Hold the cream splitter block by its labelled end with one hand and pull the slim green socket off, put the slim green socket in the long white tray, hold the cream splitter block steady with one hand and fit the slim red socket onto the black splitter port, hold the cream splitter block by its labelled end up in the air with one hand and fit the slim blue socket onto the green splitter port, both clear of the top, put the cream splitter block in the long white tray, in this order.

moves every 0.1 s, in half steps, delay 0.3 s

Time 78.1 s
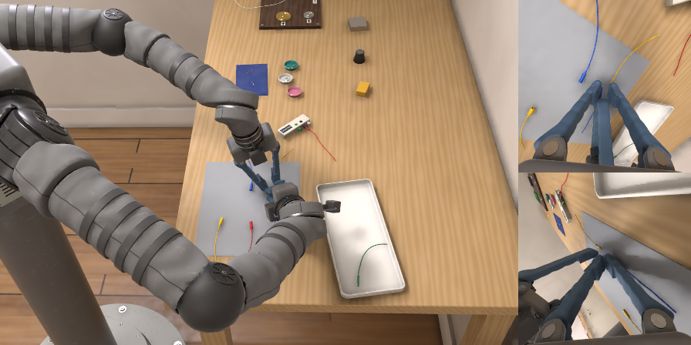C547 R494766480477557579516582445000e472688365 L493765486523597507593476527013e411686530

hold
hold
hold
hold
L503502500500500500495
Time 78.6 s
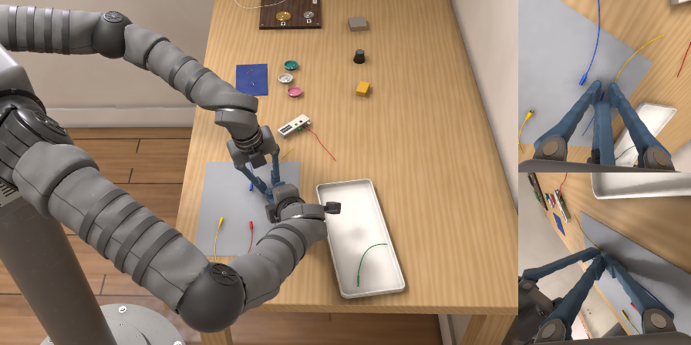C547 R494766480477557579516582446000e472689366 L492767486523597507593476527013e411688530

L503502500500502500500
L503504500
L502504501
L502506501501502498500
hold
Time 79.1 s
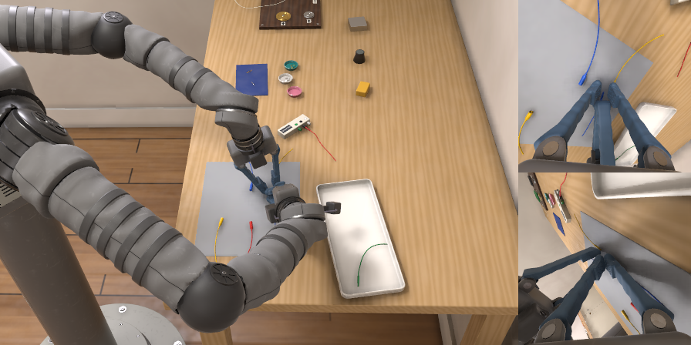C547 R494766480477557579516582446000e472689366 L492767486523597507593476526013e411688529

L500504500501502498494
hold
hold
hold
hold
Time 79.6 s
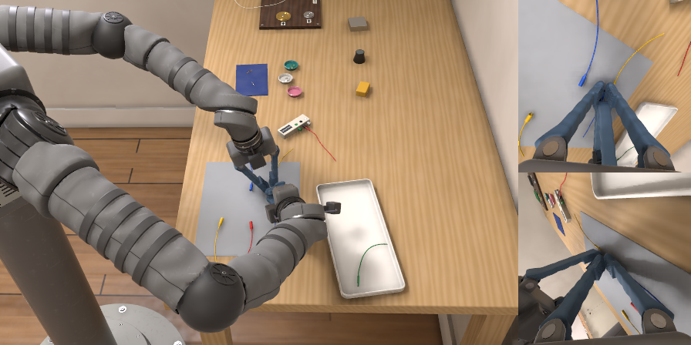C547 R494766480477557579516582446000e472689366 L492768486524597507594475525002e411688530

hold
hold
L502500501499500502510
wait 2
L503502500
L502504501500500500505
L496510499500500500494
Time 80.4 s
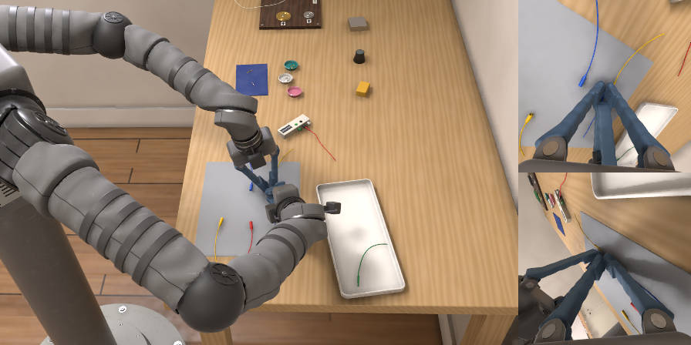C547 R494766480477557579516582446000e472689366 L492768487523597507594476525001e411688530

L496510499500500500485
hold
hold
hold
L502504501
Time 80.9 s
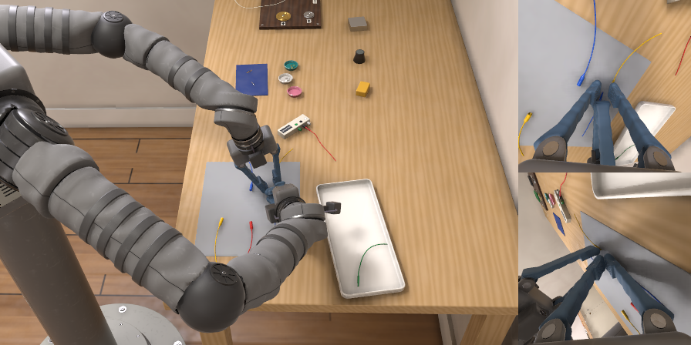C547 R494766480477557579516582446000e472689366 L492768487524597506594475525009e411688530

hold
hold
L503498500
L503492500
L501490498
L501492498500500500510
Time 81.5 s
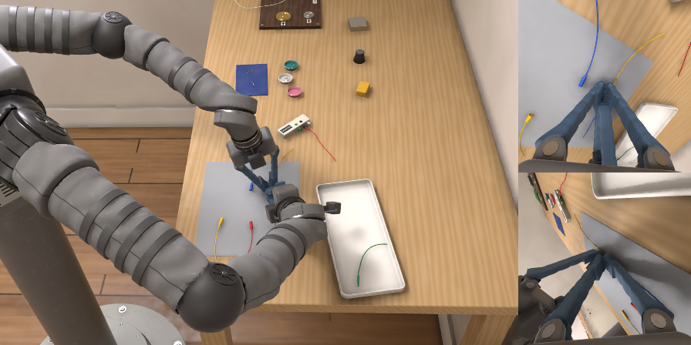C547 R494766480477557579516582446000e472689366 L492768487524597506594475525000e411688530

L501498498500500500503
hold
L503506500
L503510500
hold
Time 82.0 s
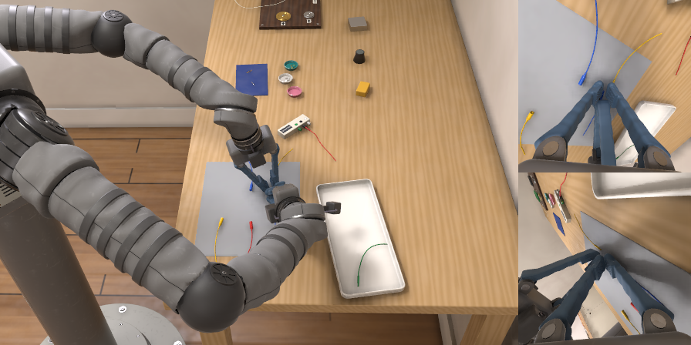C547 R494766480477557579516582446000e472689366 L492767486524597507594475525016e411687530

hold
L502504501500500500492
hold
hold
hold
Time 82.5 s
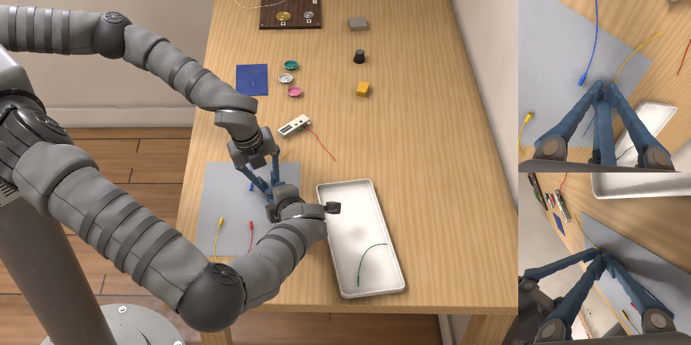C547 R494766480477557579516582446000e472689366 L493768486524597507594475525003e411688529

hold
hold
hold
hold
hold
L503502502
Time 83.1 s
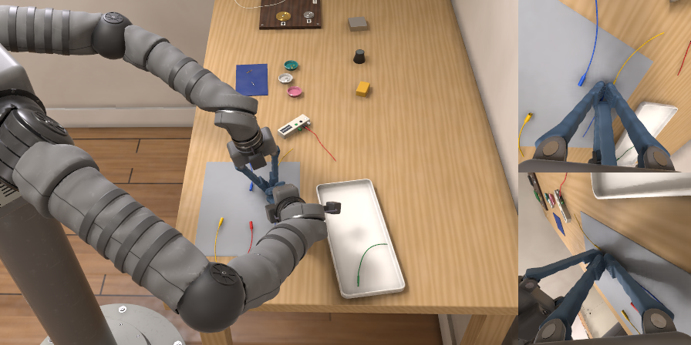C547 R494766480477557579516582446000e472689366 L493768486524597507594475525000e411688529

hold
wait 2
R500504500
R499488502 L499500507499500502500
R496476515 L494498523499500504500
R491468531 L487496543499498507500
